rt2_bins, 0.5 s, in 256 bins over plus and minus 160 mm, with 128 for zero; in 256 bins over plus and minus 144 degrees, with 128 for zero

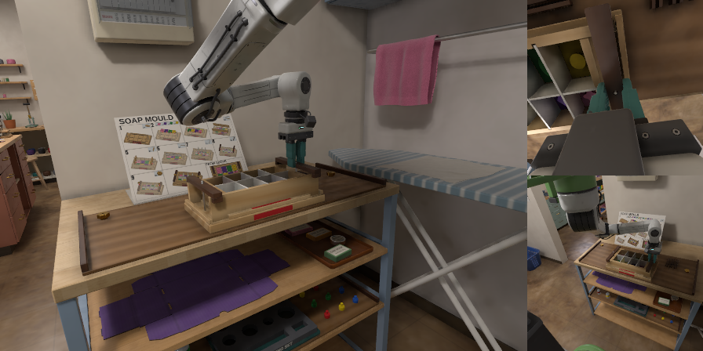R 678 -199 953, 3 0 -100, 1 -100 0, 23. Base. Camera -55 347 1162, 83 -49 -26, -52 -86 -5

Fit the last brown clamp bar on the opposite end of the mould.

0 128 128 122 128 129 128 161 128 128 128
